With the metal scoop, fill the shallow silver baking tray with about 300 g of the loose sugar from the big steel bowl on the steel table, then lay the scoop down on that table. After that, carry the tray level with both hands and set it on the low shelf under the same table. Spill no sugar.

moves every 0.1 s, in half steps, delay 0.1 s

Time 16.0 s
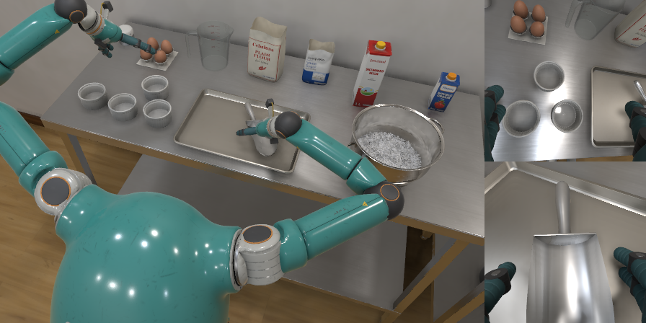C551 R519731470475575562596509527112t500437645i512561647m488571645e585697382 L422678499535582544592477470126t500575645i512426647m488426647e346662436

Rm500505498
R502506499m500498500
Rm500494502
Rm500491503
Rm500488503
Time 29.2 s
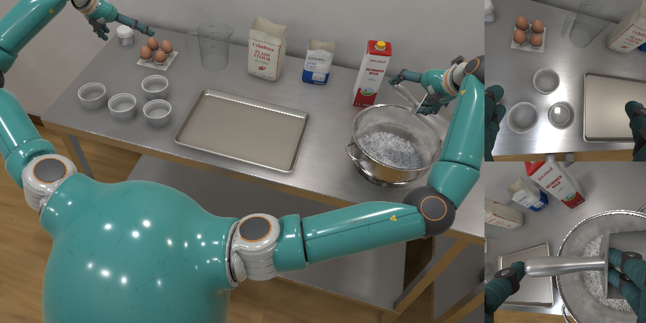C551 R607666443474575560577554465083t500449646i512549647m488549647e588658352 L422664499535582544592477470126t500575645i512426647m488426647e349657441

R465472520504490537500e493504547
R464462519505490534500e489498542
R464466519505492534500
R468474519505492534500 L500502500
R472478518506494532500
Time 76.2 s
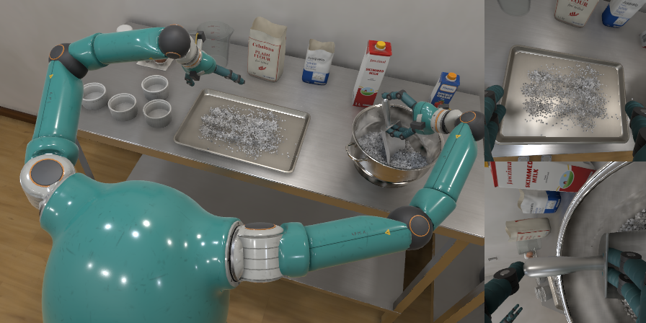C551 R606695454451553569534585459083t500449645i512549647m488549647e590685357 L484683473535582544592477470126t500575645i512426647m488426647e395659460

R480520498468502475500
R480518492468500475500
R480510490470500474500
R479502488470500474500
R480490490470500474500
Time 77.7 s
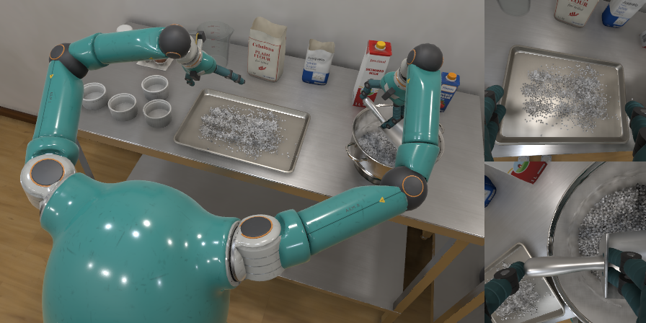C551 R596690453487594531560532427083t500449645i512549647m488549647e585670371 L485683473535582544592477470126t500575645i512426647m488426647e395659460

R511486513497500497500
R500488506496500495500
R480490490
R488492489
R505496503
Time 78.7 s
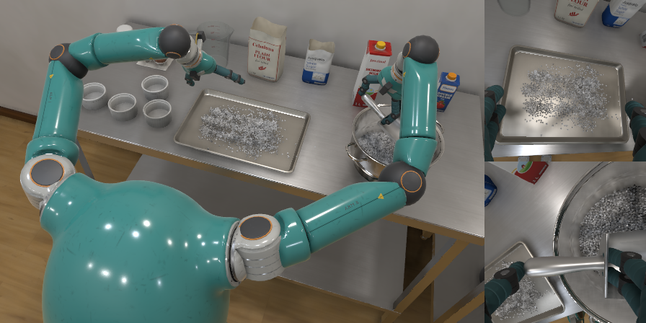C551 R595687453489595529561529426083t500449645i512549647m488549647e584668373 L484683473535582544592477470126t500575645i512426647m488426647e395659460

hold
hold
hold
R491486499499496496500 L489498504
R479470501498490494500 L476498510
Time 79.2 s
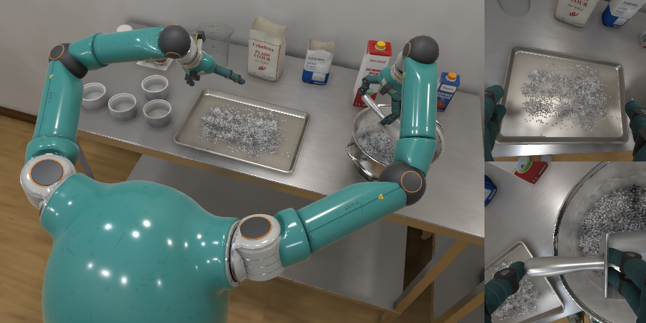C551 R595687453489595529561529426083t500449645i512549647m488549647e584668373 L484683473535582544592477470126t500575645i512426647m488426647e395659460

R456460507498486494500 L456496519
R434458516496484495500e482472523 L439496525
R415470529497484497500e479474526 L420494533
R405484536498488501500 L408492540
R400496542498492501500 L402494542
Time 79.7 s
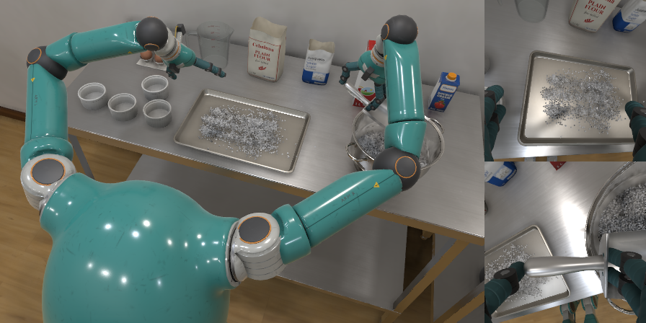C551 R579678458490596526571525435083t500449645i512549647m488549647e581662378 L469681480535582545592477469126t500575645i512426647m488426647e382660458

R399500545498492501500e472490541 L402494542
R399498545501492502500e469484544 L402492542499500498500
R400498542501494502500e466488543 L402492542
R398502543500494500500e460492550 L402492542
R400508542498494501500e456498551 L406492540
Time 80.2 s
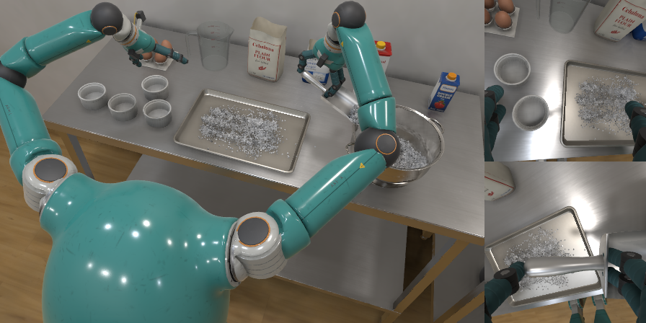C551 R552678469487596524575526439083t500449645i512549647m488549647e573659390 L442679491536582544592476469126t500575645i512426647m488426647e358662449

R402516542499496503500e456506551 L415492537
R403526539499498503500 L430494530
R403532539499498503500 L450496521
R403530539 L468496513
R405534536502500506500 L485500507
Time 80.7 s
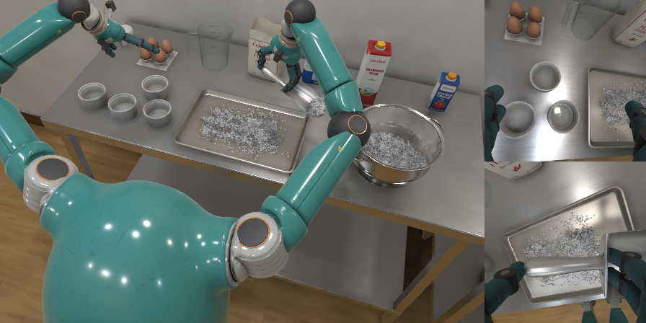C551 R525684481484596523576526441083t500449645i512549647m488549647e561661404 L423677499536582544592476469126t500575645i512426647m488426647e345662440

R405536536503500509500
R407538536509500514500
R408538535515500520500
R410538533519498525500 L499500498
R419536529522498528500
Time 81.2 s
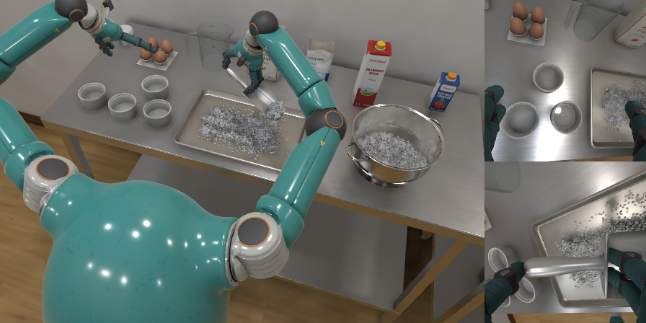C551 R499695491472591530572541444083t500449645i512549647m488549647e551667413 L422678500536582544592477470126t500575645i512426647m488426647e344662439

R441522518523500530500
R464508506523500530500
R494490494523500530500t500540493i500470495m500470495
R512480485523500530500
R519476481523500530500
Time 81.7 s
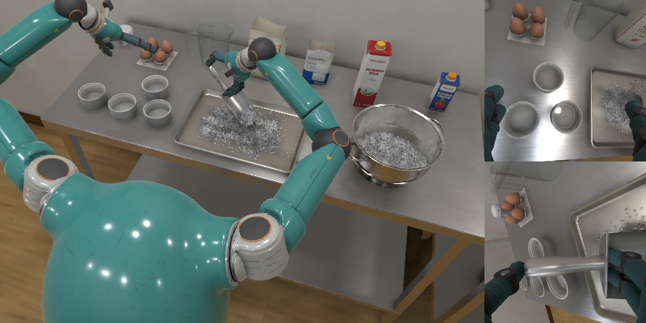C551 R488697494450572548557569456083t500449645i512549647m488549647e556681410 L422678500536582544592476470126t500575645i512426647m488426647e344662439

R519478481523500530500
R519482481523500530500
R520484478521500531500
R520486477521498531500
R520488477523500530500
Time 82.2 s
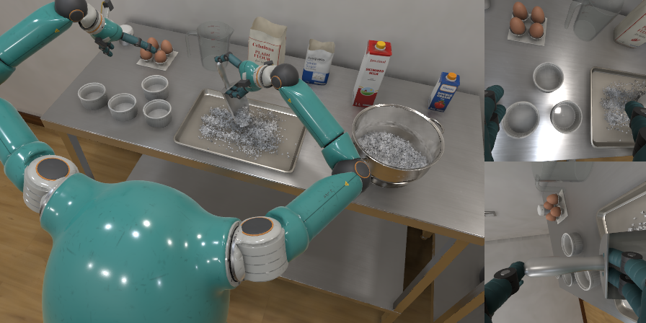C551 R493692489433543561534590473083t500449645i512549647m488549646e569694398 L422678500536582544592476470126t500575645i512426647m488426647e344662439

R517492475523500530500
R515492476523500530500
R510496480523500530500
R502500480523500530500
R496504482523500530500
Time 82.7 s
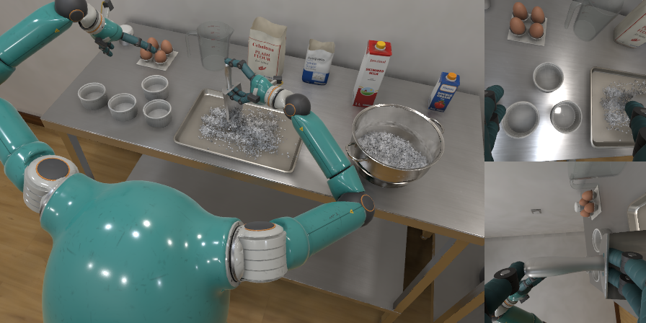C551 R496689483426509566507600494083t500449645i512549647m488549646e573711385 L422678500536582544592477470126t500575645i512426647m488426647e344662439

R494504483523500530500
R493506485522500528500
R494506487522500526500
R495504491515500520500
R496504493511500513500
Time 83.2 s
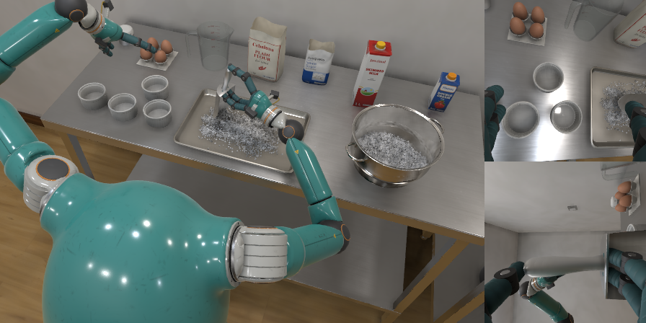C551 R495689479427477565481597514083t500449645i512549647m488549646e561734378 L422678500536582544592477470126t500575645i512426647m488426647e344662439

R497502497507500508500
hold
R500498500
hold
hold
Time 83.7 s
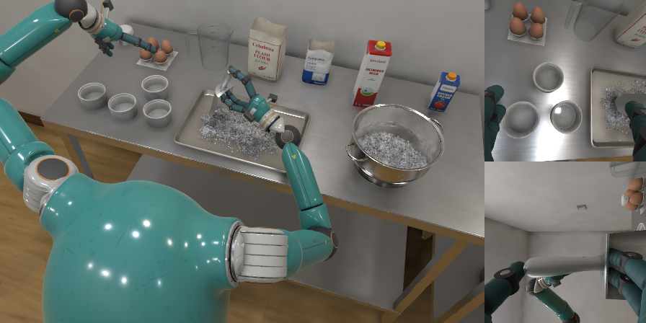C551 R494690478429471564477596518083t500449645i512549647m488549646e555741377 L422678500536582544592477470126t500575645i512426647m488426647e344662439

hold
hold
hold
hold
hold
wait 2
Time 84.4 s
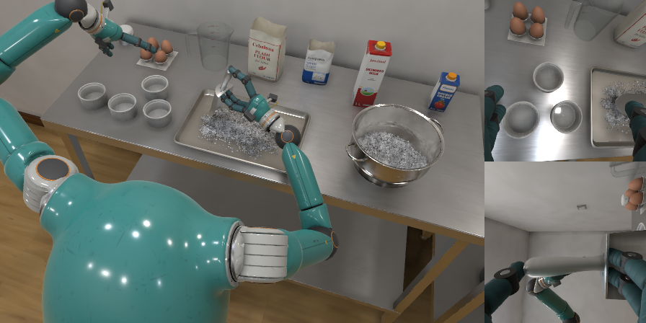C551 R494689478429471564477596518083t500449645i512549647m488549646e555741377 L422678500536582544592477470126t500575645i512426647m488426647e344662439

hold
hold
hold
R499498503496500495500
R497494505492500490500
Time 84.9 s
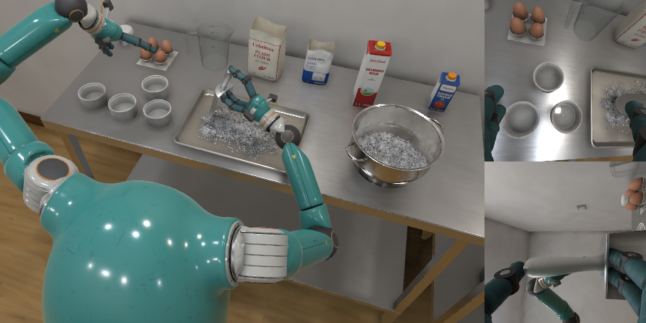C551 R494690479429471564477596517083t500449645i512549647m488549646e555741377 L422678500536582544592477470126t500575645i512426647m488426647e344662439

R498488511485500482500
R497486516481498475500
R498482518477498470500
R498484518476500468500
R500484519476500468500
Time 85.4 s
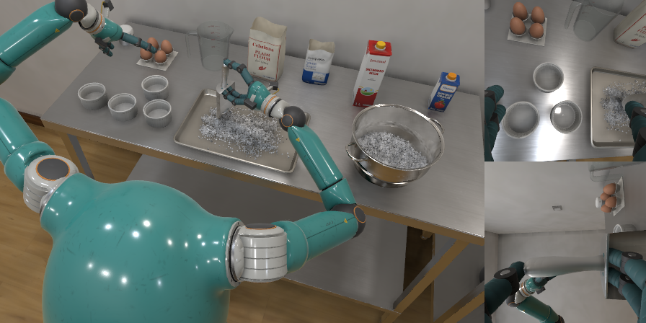C551 R493687482425498566498600501083t500449645i512549647m488549646e569721383 L422678500536582544592477470126t500575645i512426647m488426647e344662439

R498490520475500468500
R498496520475500468500
R498504520476500468500
R498510520476500468500
R498512518476500468500
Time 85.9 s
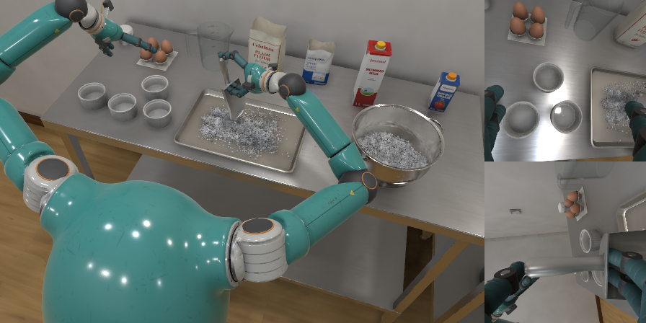C551 R493687487430534563527594479083t500449645i512549647m488549646e573698392 L422678500535582544592477470126t500575645i512426647m488426647e344662439

R498512518476500468500
R499512517476500468500
R506504511480502473500
R518490504483502476500
R542464492488502483500
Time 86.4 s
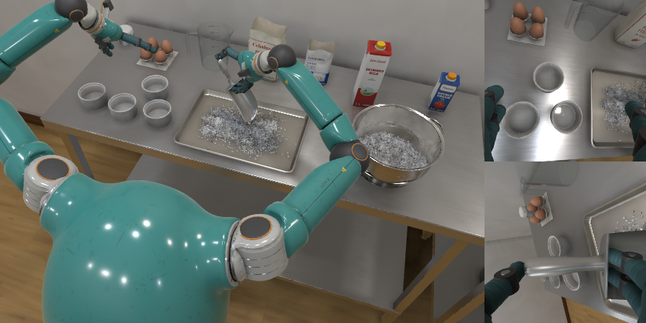C551 R495690491443563553550577461083t500449645i512549647m488549646e566683402 L422678500535582544592477470126t500575645i512426647m488426647e344662439

R563442479492502490500
R574430471496502495500
R578426469497502499500
R580428469500504500500
R584436467
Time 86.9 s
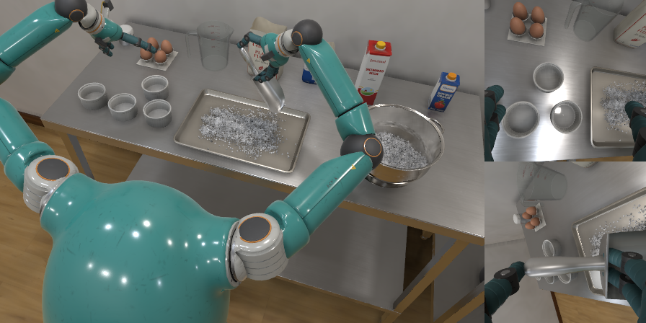C551 R512674485449570550554572456083t500449645i512549647m488549646e570672398 L422678500536582544592477470126t500575645i512426647m488426647e344662439

R593448464503502503500
R599464462507502508500
R604476463508504512500
R605478462508504512500
R605478460510502511500
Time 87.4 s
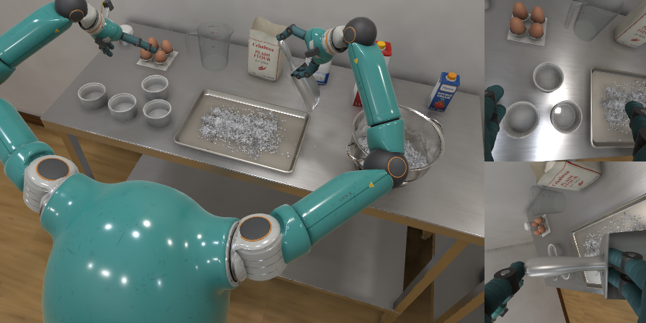C551 R538662475446563556548577459083t500449645i512549647m488549646e579669385 L422678500536582544592476470126t500575645i512426647m488426647e344662439

R605478460510502511500
R605478460510504511500
R605478460510504511500
R605480460510504511500
R603480461510502511500
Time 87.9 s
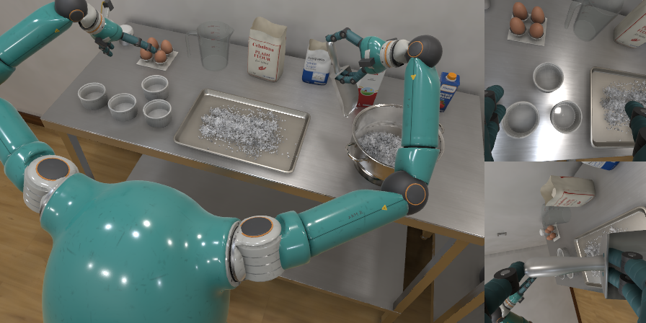C551 R566656464441551563538586466083t500449645i512549647m488549646e586671370 L422678500536582544592476470126t500575645i512426647m488426647e344662439

R601480462508502512500
R596482465508502510500
R571486474507502508500
R545490483504502505500
R521496493
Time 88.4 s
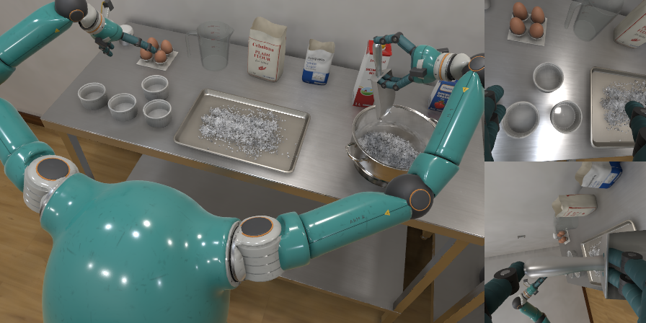C551 R590651455438539568529592473083t500449645i512549647m488549646e587670367 L422678500536582544592477470126t500575645i512426647m488426647e344662439

R506498498
hold
R500500500
hold
hold
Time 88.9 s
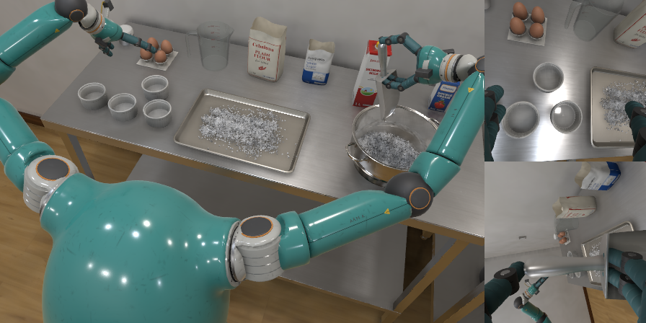C551 R591650454438539568528592473083t500449645i512549647m488549646e587669367 L422678500536582544592477470126t500575645i512426647m488426647e344662439

hold
hold
hold
hold
R505516496503500503500
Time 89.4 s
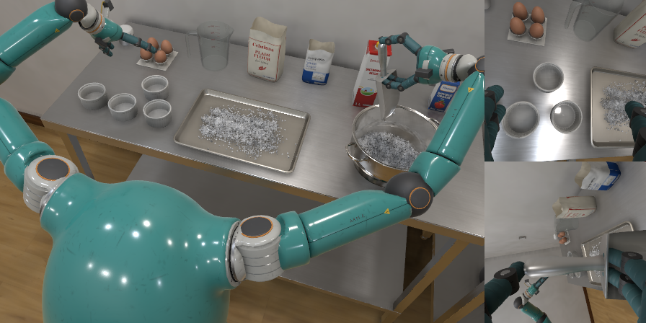C551 R591650454438539568528592473083t500449645i512549647m488549646e587669367 L422678500536582544592477470126t500575645i512426647m488426647e344662439

R509536490507500508500
R519566481513500513500
R524588477517500518500e517562433
R522600478517500518500e513566439
R517592482513500513500e505562458
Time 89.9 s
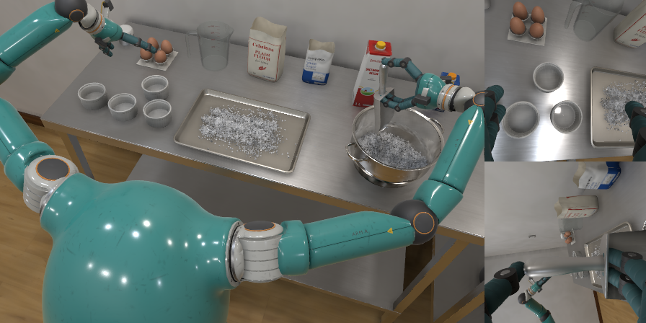C551 R595666451435526571518597482083t500449645i512549647m488549646e590679357 L422678500536582544592477470126t500575645i512426647m488426647e344662439

R508586491506500506500
R501574497501500504500
R503566497
R511556490
R522544478496500495500
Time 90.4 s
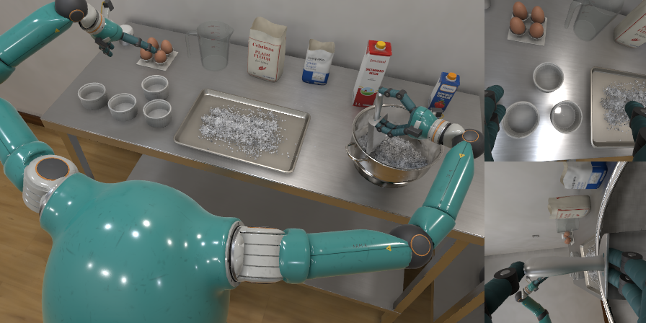C551 R597686449434519573513598487083t500449645i512549646m488549646e590692350 L422678500536582544592477470126t500575645i512426647m488426647e344662439

R526532472490500489500
R521522480483500482500
R508518493477500476500
R496516506474500473500
R486514513471500472500
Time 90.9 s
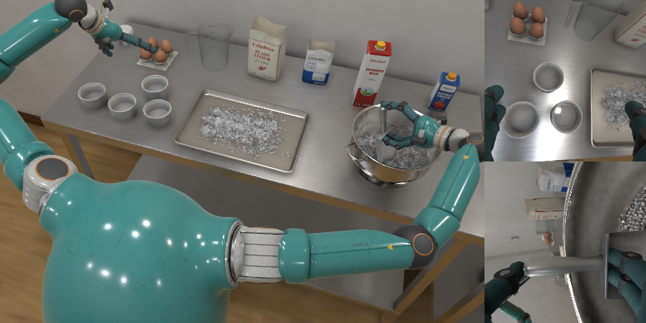C551 R601693445438537569527593474083t500449645i512549647m488549646e591689348 L422678500536582544592477470126t500575645i512426647m488426647e344661439

R482516517471500470500
R484518516473500469500
R486518513473500469500
R489516510471500470500
R491508505471500470500
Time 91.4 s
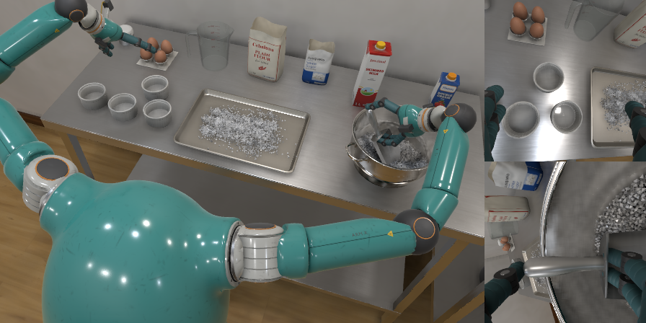C551 R597699448451567556549574454083t500449645i512549647m488549646e591682353 L422678500535582544592477470126t500575645i512426647m488426647e344662439

R490500501473500469500
R492490503473500469500
R494482506473500471500
R495482510480500477500
R495484510487500486500
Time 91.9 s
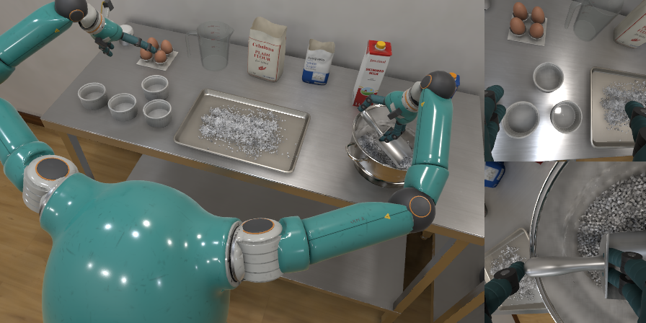C551 R596698449472589537564546439083t500449645i512549646m488549646e589675362 L422678500535582544592477470126t500575645i512426647m488426647e344661439

R494476506492500488500
R492466507494500487500
R496468512494502489500
R501476515496502493500
R489482499496500495500
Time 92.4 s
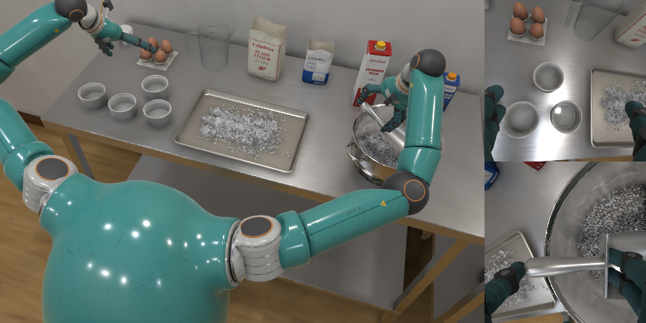C551 R595692452481593530568535435083t500449645i512549646m488549646e586671370 L422678500536582544592477470126t500575645i512426647m488426647e344661439

R479484482496500495500
R492486494498500494500
R510486516498500494500
R499488509497500497500
R481490487497500497500
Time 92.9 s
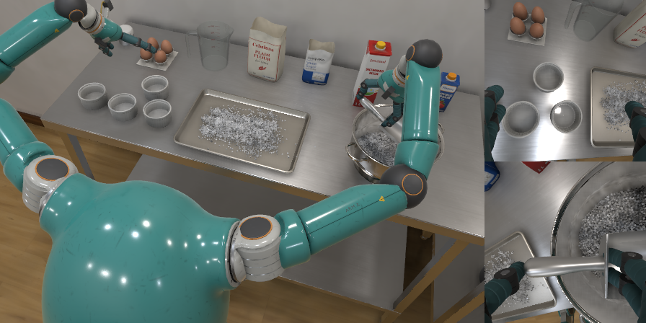C551 R594688452485595528569530434083t500449645i512549646m488549646e585668372 L422678500536582544592477470126t500575645i512426647m488426647e344661439

R487492487
R504496501
R508500510
hold
R500498500
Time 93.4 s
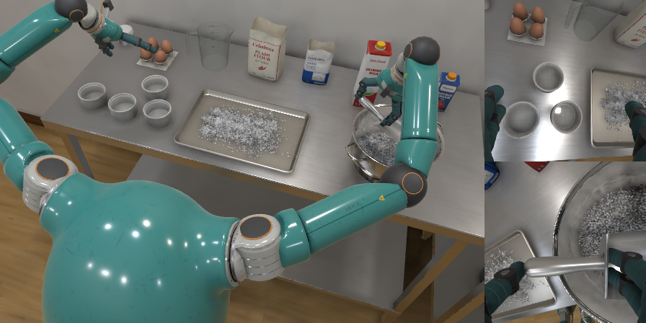C551 R593687452486595527569529434083t500449645i512549646m488549646e585668372 L422678500536582544592477470126t500575645i512426647m488426647e344661439

hold
hold
hold
hold
hold
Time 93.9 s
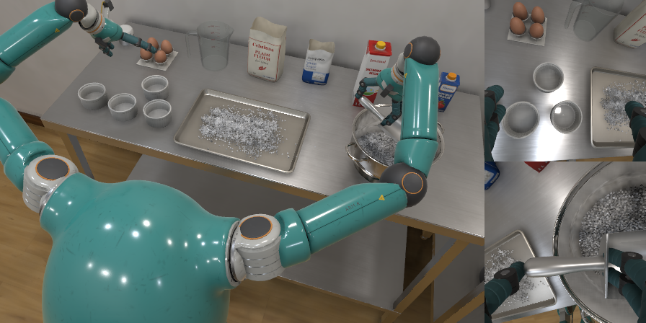C551 R593687451486595527569529434083t500449645i512549646m488549646e585668372 L422678500536582544592477470126t500575645i512426647m488426647e344662439

hold
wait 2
R498498501499500498500
R492484503
R483470506499500496500
R463460517498500494500
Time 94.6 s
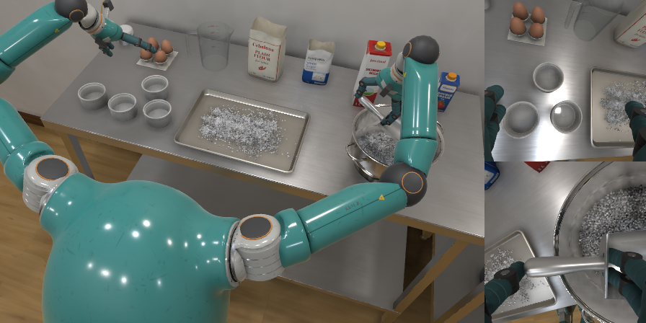C551 R592686452486595527570529434083t500449645i512549646m488549646e584667373 L422678500535582544592477470126t500575645i512426647m488426647e344662439

R442460528498498494500e481470530
R422472543e476470536
R412486551
R407496555
R405498557
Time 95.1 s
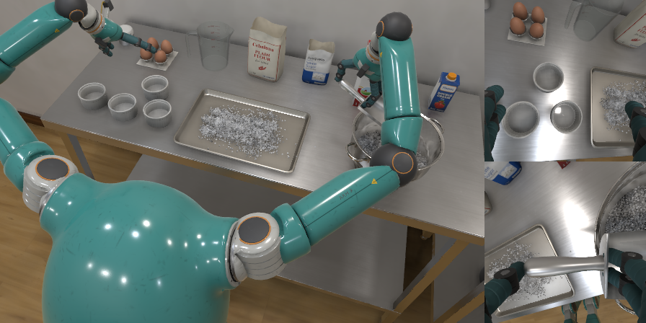C551 R576678460489596526571526434083t500449645i512549646m488549646e579661382 L422678500535582544592477470126t500575645i512426647m488426647e344662439

R404500560498498501500
R405500557
R407504555
R406508553501500502500
R405518551499500503500
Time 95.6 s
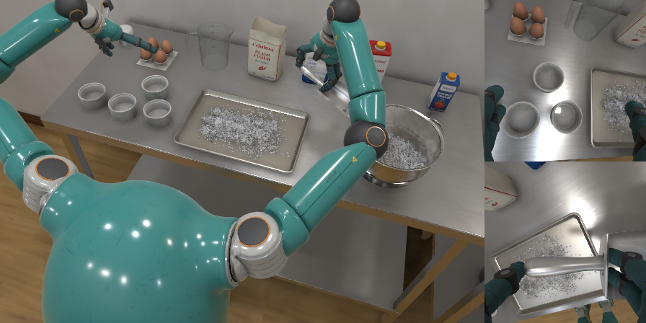C551 R551679476489596525571525435083t500449645i512549646m488549646e567660398 L422678500535582544592477470126t500575645i512426647m488426647e344662439

R407528548499500503500
R406532547499498503500
R408532546501498504500
R408534546502500506500
R408536546504500507500
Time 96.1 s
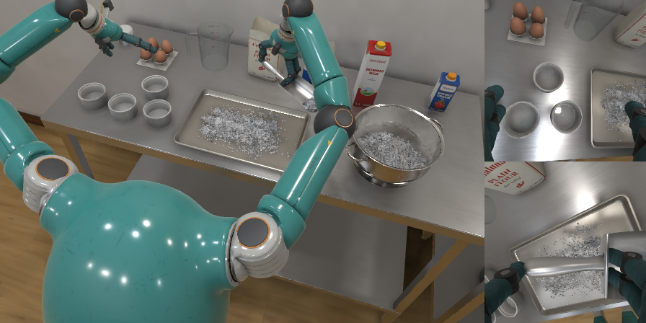C551 R526686489486596524571527435083t500449645i512549646m488549646e553662411 L422678500535582544592477470126t500575645i512426647m488426647e344662439

R410536547511500513500
R415538548517500520500
R419538547521500525500
R424536543524500526500
R445522531526500527500
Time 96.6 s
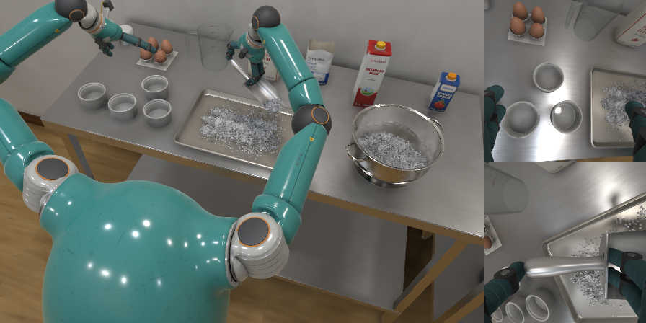C551 R502696503472590535566544439083t500449645i512549646m488549646e543670417 L422678500535582544592477470126t500575645i512426647m488426647e344662439

R469506515526500527500
R495490497526500527500
R509480484526500527500
R516476480525500530500
R516478480525498530500
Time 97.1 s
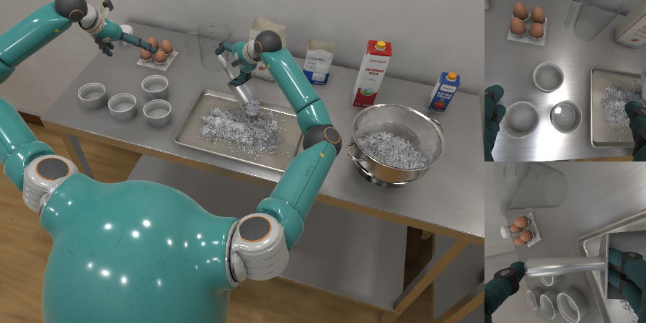C551 R494696506453569554551572453083t500449645i512549646m488549646e553683412 L422678500536582544592477470126t500575645i512426647m488426647e344662439

R518480479524498528500
R518482477526500527500
R516486473526500527500
R516490471524500528500
R516492473525500530500
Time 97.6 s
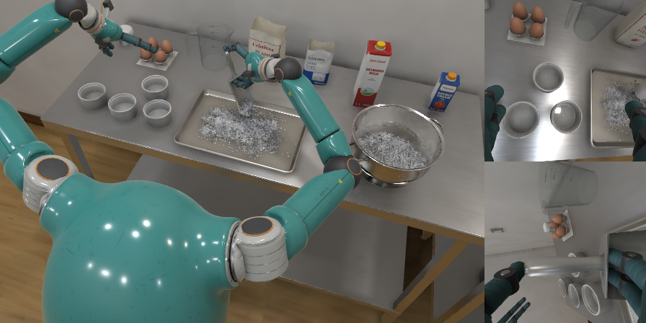C551 R498691500438540567530591473083t500449645i512549646m488549646e565698400 L422678500536582544592476470126t500575645i512426647m488426647e344662439

R513492475525498530500
R506496475524498528500
R499500477526500527500
R493504479527500529500
R491504480527500529500
